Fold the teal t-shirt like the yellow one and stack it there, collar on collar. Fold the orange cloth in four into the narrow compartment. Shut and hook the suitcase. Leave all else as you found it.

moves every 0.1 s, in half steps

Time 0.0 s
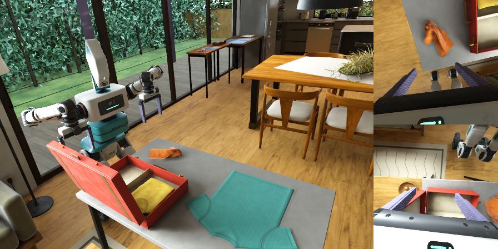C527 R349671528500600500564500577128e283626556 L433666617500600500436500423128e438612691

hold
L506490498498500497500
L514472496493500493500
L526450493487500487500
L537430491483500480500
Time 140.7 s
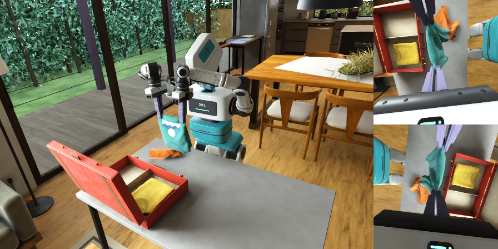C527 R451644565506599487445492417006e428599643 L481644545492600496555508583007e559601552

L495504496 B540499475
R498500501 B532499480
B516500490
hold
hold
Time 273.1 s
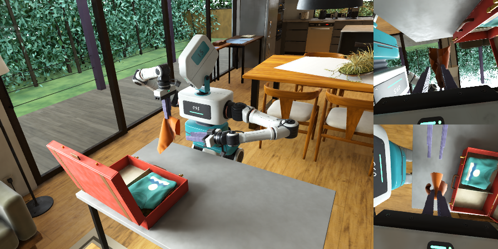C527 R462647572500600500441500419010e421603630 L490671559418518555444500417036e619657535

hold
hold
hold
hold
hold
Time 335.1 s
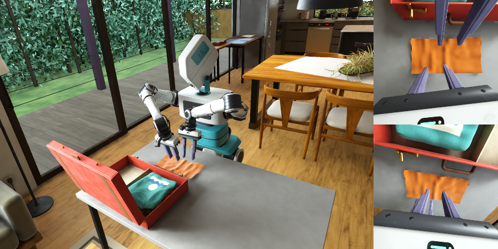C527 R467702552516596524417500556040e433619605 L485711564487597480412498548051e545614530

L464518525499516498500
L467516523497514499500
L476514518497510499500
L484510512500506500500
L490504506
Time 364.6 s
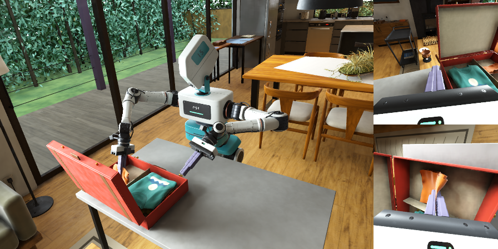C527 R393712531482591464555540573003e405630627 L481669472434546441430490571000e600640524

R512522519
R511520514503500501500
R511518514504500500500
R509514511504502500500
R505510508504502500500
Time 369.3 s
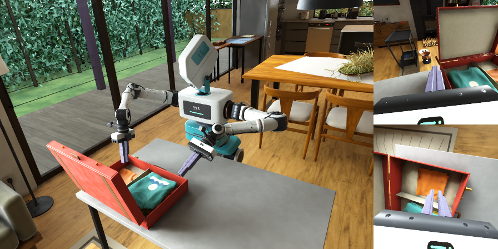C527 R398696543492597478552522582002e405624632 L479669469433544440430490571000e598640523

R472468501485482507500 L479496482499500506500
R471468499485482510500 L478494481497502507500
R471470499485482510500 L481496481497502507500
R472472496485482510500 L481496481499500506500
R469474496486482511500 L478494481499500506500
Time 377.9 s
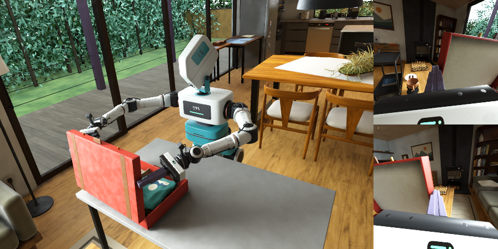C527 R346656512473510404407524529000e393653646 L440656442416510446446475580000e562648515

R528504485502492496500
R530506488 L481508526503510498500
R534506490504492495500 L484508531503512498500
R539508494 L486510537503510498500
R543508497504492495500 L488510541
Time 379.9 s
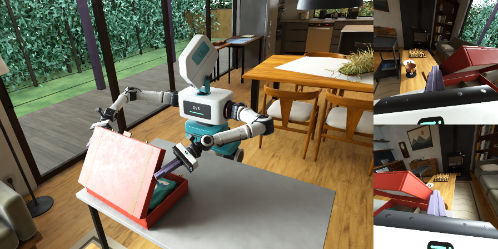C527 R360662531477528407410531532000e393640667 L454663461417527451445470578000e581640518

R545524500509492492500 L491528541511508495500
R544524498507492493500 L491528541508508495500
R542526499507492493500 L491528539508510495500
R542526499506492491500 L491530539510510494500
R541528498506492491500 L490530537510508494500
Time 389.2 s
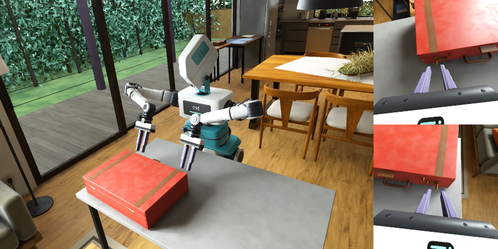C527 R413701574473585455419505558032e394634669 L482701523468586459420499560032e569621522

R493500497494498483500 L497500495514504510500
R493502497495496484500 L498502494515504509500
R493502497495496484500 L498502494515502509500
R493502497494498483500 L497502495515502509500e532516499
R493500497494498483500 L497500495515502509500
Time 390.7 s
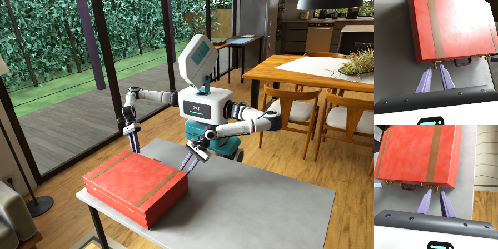C527 R408703572517581444430550550028e395646685 L480703519444583500430453554028e592638521

R497506495497500488500 L499506498510500505500
R498510497498500489500 L498506497510500505500
R497510499497500492500 L498508497508500505500
R499508498 L499508498504500502500
R501510497499500498500 L499508503
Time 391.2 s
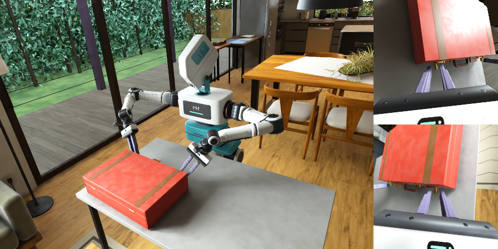C527 R408706571524578442434557549028e394648685 L479705518441580506432446550028e594641521

R502512496 L497510502
R503510498 L495510503
R505510497 L495508503
R507510496e499490491 L496510505
R505508497e499492491 L496510505e494496499
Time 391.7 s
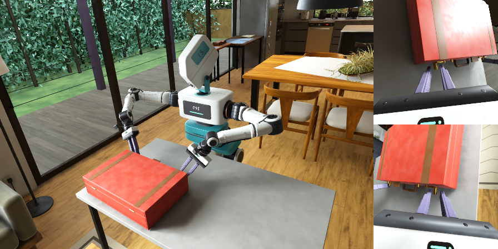C527 R409709570525578442434557549028e394647684 L478707519441580506432446551028e592642520

R504506495 L498510504e497494499
R505510497 L495508503
R507510496 L495510503
R507510496 L495510503
R505508497 L496508505
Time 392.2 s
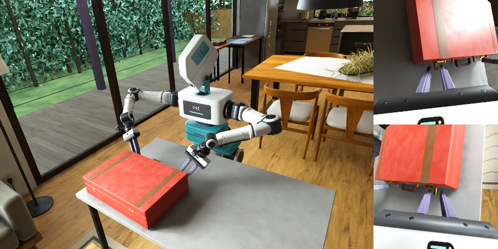C527 R410711569525578442434557549028e394647682 L477710520441580506432446551028e591641520

hold
L500500500
hold
hold
R500500500502500499497 L500500500500500500497
R500500500502500499497 L500500500500500500497
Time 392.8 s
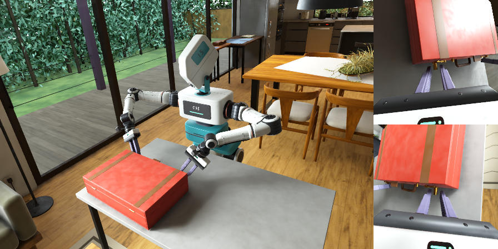C527 R411711569525578443435557549028e394647682 L477710520441580506432446550028e590642520

hold
R500500500500500500497 L500500500500500500497
R500500500500500500497
R500500500500500500497 L500500500500500500497
R500500500498500501497
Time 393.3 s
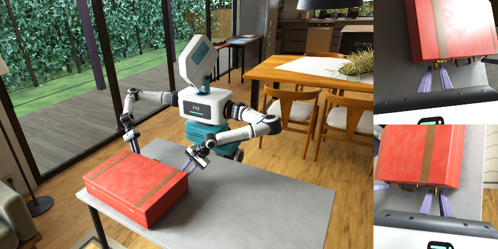C527 R411711569525578443434557549019e394647682 L477710520441580506432446550023e590642520

R500500500498500501497 L500500500500500500497
R500500500500500500497
R500500500502500499497 L500500500500500500497
R500500500500500500497
R500500500500500500497 L500500500500500500497
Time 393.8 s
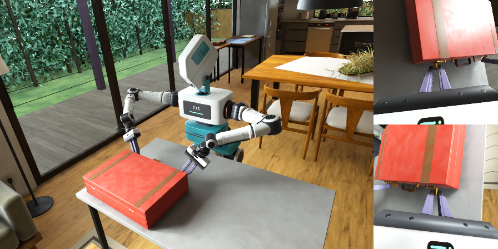C527 R411711568525578442434557549012e394647682 L477710520441580506432446550013e590642520

R498500501500500500497
R498502501500500500497 L500500500500500500497
R498502501500500500497
L500500500500500500497
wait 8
R498500501501500502500
R497498502504500502500 L500498500499500498500
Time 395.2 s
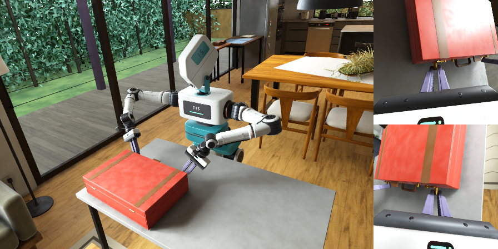C527 R411711568525578443434557549011e394647682 L477710520441580506432446550012e590642520

R497496502506500506500 L499496498497500495500
R498492501507500507500 L499492498495500492500
R498490501506500510500 L499490498493500493500
R500488500506500510500 L498488501493500493500
R500486500505500508500 L498488501493500493500
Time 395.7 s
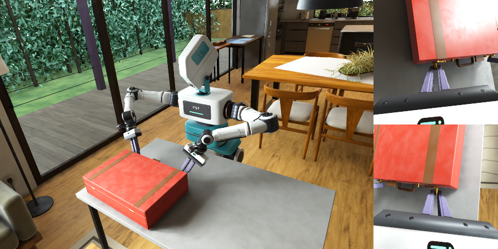C527 R411710569518584449430548553011e393644678 L477709520448585501428455553012e587638519

R502486499504500507500 L497488502494500494500
R503486498505500508500 L495490503494500494500
R505486497505500508500 L495490503494502494500
R506488498505500508500 L494490506494502494500
R507488496505500508500 L493490504494500494500
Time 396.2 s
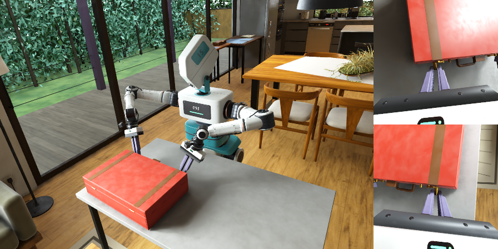C527 R411707568511588454426538556011e393641674 L476706521454589496425464555012e582634519

R505490497504500507500 L493490504494500494500
R507490496504500507500 L493492504494502494500
R507490496505500508500 L493492504494502494500
R508490495507500507500 L492492505494500494500
R508492495506500506500 L490492506494500494500
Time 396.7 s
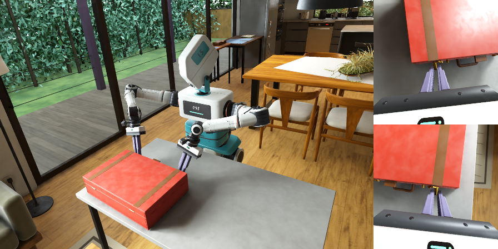C527 R412705568503592460424528558011e393636668 L475704521462592490422473557012e576629519

R509492492504500507500 L490492506494502494500
R509494492504498507500 L490494506494502494500
R511494491504498507500 L491496508496500493500e471480506
R511494491504500507500 L491498508496500493500
R511496491504500507500 L491498508496502493500
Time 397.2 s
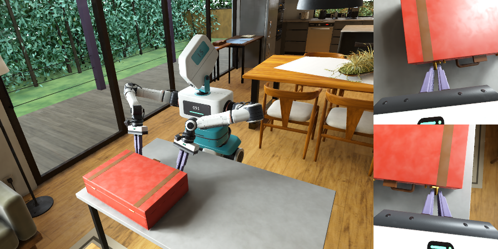C527 R413703567495594465422518559012e394632662 L474703522469594485421483559012e568624521

R511498491504500507500 L491498508496502493500
R511498491504498507500 L491498508496502493500
R512500490506498506500 L493500507494500494500
R512500490506500506500 L493500507494500494500
R512502490504500507500 L493500507496502493500
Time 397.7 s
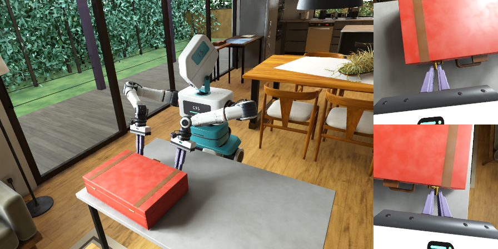C527 R415702565487595471420507560011e396628655 L472702523476595479420492559012e561621522

R509502492504500507500 L491500508496502493500
R509504492506500506500e511482472 L489500509496500493500
R511504491506500506500 L491502508496500493500
R511504491505498504500 L493502507497502495500
R510504494 L493504507
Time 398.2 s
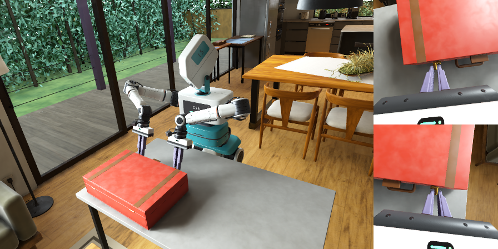C527 R417701564480595476420498560011e399624648 L470701525482595474420501560012e554618525

R508506495499500498500
R507506496
hold
hold
R505506497499498498497 L495504503503500501497
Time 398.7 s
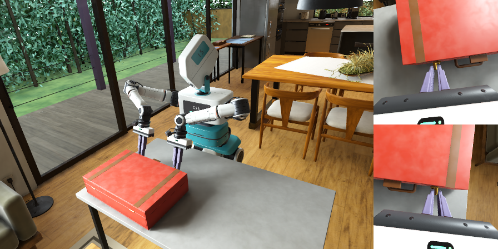C527 R417701564480595476420499560011e399623647 L470701525482595474420501560012e553618525

R507506496499498498497 L495504503503500501497
R507506496501500497505 L495504503503502501505
R507506496 L495502503
R507506496 L494502506
R507506496 L493502507
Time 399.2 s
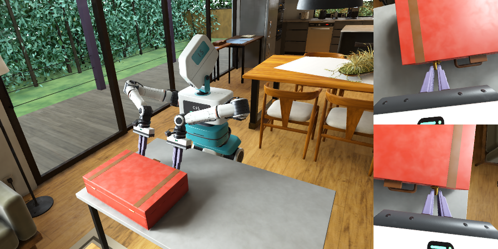C527 R417701564480595476420498560011e400623646 L470701525482595475420501559012e553619525

R508504495
L491502508501502502500
R509504492498498497500 L489502509
R511504491 L488502510
R512504490
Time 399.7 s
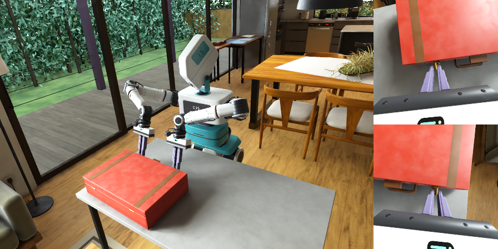C527 R417701564480595477421498561011e400623646 L470701525483595474419502559012e552618525

hold
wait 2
R511506491498498497522 L488502510503502505523
R510506494 L489502509
R508506495 L491502508
R505506497 L493502507
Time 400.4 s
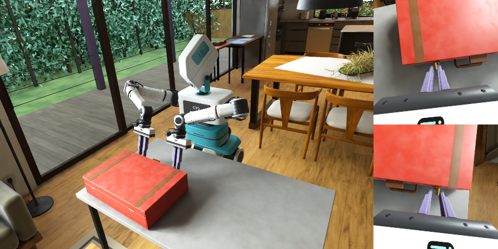C527 R419702563480595476420498560034e400623645 L469701526482595475419501559018e552618525

R497502502 L500502500
hold
L503502498
R499500503 L503502501
R502500506499498498500 L505500504
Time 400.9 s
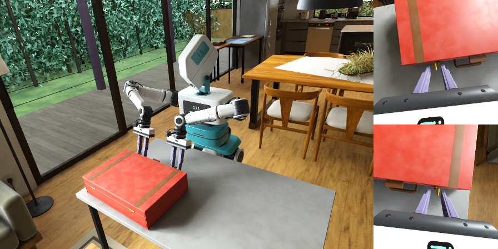C527 R418702563481595476420499560033e399624646 L469702526481595475420500560035e553619525

R505498511 L508496509
R510494515498500497500 L512492516500502500500
R513492520497500495500 L517492520
R513490525498498497500 L519490523
R513488528499498498500 L522488524
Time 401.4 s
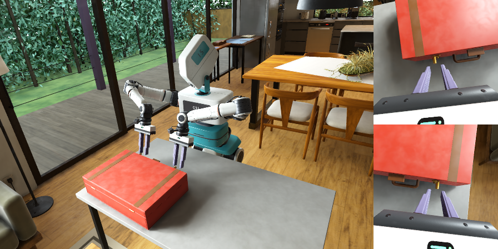C527 R421700568484595474419503559033e398624652 L473700530481595475420499560035e556617525

R514488529 L524488523e519486504
R513490528 L524488520e520486506
R510488527 L528488518502500499500e524488504
R506488529 L530488517
R505488530 L530488514
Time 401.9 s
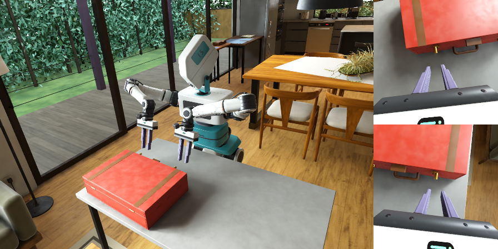C527 R423697576484595473419503559033e398624659 L480696536481595476420499561035e562614526

R503488531 L534488512502500499500
R503486531502500499500 L534488509
R501486532 L533488508
R499488529502500499500 L532488506
R498488527 L531488504502500499500
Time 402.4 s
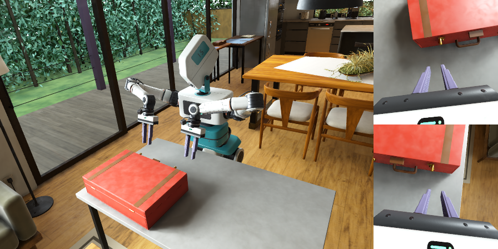C527 R424693585485595474419504559033e397625668 L489693538481595477420499561035e571613527

R497490521502500499500e504498521 L525492503
R497494514 L517494501
R500498507
R499500503
L500500500
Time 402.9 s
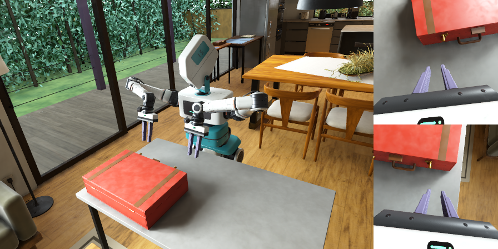C527 R423692588486596474419504559033e397625672 L493691539481596477421499561035e575614527

hold
hold
hold
hold
hold
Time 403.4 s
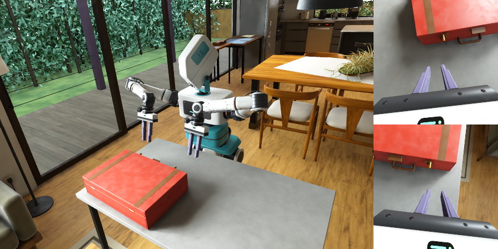C527 R423692588486596474419503559033e397625672 L493691539481596477420499561035e575614527

hold
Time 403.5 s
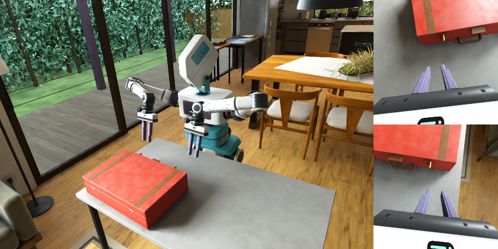C527 R423692588486596474419503559033e397625671 L493691539481596477420499561035e575614527

hold
hold
hold
hold
hold
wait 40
done
